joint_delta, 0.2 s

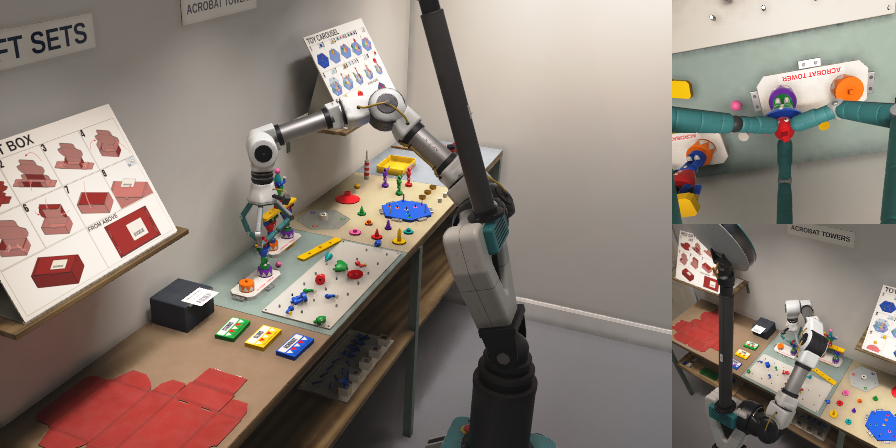R joints 149 9 -140 70 -37 73 168, 693 0 82, 1 2 -100, 68 74 2, 14, tips 0 -12 166, 13 6 166, -12 8 166. Torso joints 127. Camera -228 1682 1002, 35 -84 -40, -92 -39 0

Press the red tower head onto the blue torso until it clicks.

R493501500504494493503486t500513493i481490488m517488488
